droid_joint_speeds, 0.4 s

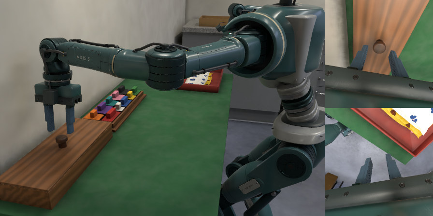R joints 94 82 -86 130 -84 95 -21, 328 -324 140, 0 1 -100, 93 -36 0, 31. L joints 85 80 -82 72 81 -94 -77, 406 619 112, -5 12 -99, -93 -36 0, 48. Torso joints 314. Base. Camera -250 1059 490, 54 -75 -40, -81 -58 0

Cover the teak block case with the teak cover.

[0.00, 0.00, 0.00, 0.00, 0.00, 0.00, 0.00, 0.72, -0.01, 0.00, 0.00, -0.02, 0.00, 0.01, -0.02, 0.57, 0.000, 0.000, 0.000, 0.000]
